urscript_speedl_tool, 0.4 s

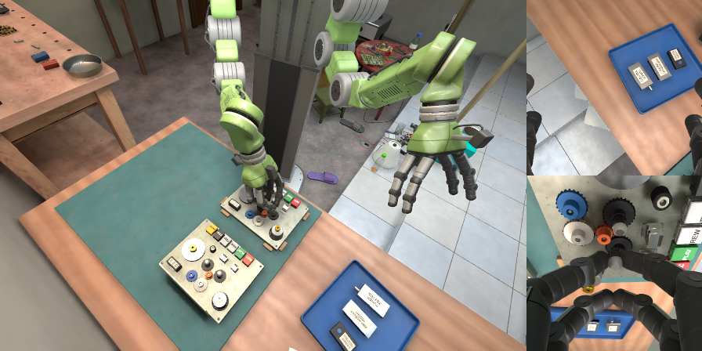R 63 588 352, 33 91 -26, 63 0 78, 7, tips 18 -10 146, 18 13 146, -18 5 144, -18 -7 145. L 367 398 264, 15 77 -62, -97 0 -24, 126, tips 18 74 147, 18 -74 147, -18 -74 147, -18 74 147. Base. Camera 1518, 6 80 60, 100 -8 0

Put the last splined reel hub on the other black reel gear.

speedl(in_tool([-0.039, 0.010, 0.055, 0.00, 0.00, 0.00]), a=5) # right
rq_move(255) # right
set_thumb([0.000, 0.000, 0.000]) # right
set_index([0.000, 0.000, 0.000]) # right
set_middle([0.000, 0.000, 0.000]) # right
set_ring([0.000, 0.000, 0.000]) # right
speedl(in_tool([0.000, 0.000, 0.000, 0.00, 0.00, 0.00]), a=5) # left
rq_move(0) # left
set_thumb([0.000, 0.000, 0.000]) # left
set_index([0.000, 0.000, 0.000]) # left
set_middle([0.000, 0.000, 0.000]) # left
set_ring([0.000, 0.000, 0.000]) # left
set_base([0.000, 0.000, 0.000])
